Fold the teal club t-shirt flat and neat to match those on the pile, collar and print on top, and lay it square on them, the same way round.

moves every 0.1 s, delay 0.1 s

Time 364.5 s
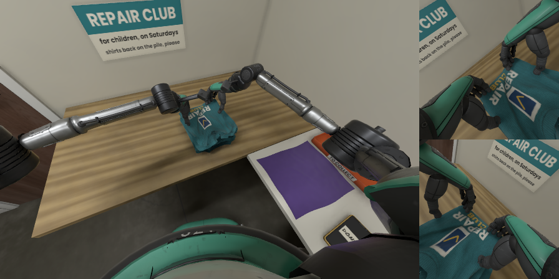C554 R506604370484598493430494571060t515510624i521584626m504585625r487585622l473587609e585565292 L479605356515598509513507401060t515490625i521416626m504416625r488415622l473413609e404553277 E491549

R500500500
hold
hold
hold
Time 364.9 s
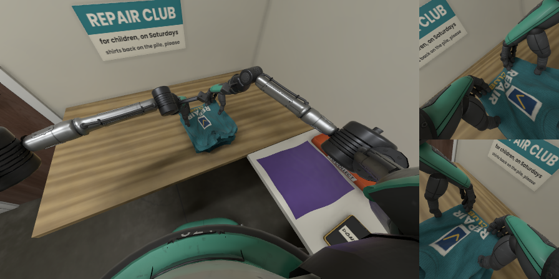C554 R507606370484598493430493571060t515510624i521584626m504585625r487585622l473587609e585566292 L479606356515598509513507401060t515490625i521416626m504416625r488415622l473413609e404554277 E491549

R500501499 L500502499
R500505499 L501505499
R500508499 L501506499499499501500
R500510500 L501505500
R500508500 L500503500
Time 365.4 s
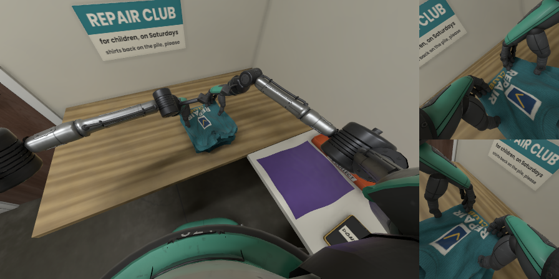C554 R507607370484598493430493571060t515510624i521584626m504585625r487585622l473587609e585567292 L479608356514599509513507401060t515490625i521416626m504416625r488415622l473413609e405554277 E491549

R500506500
R499503499501501500500
R499502499t500499500
R500501500500500500500 L500501500
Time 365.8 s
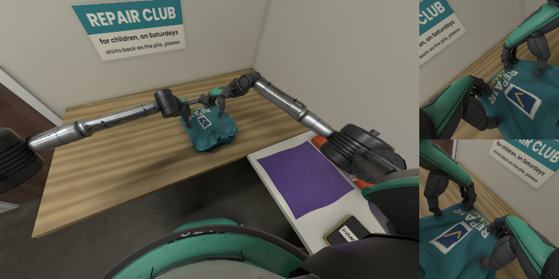C554 R506610370484599494431493572060t515510624i521584626m504584625r487585622l473587609e585567291 L479609356514599509514507401060t515490625i521416626m504416625r488415622l473413609e405555277 E491549

R500501500
hold
R500502500 L500501500
Rt500499500
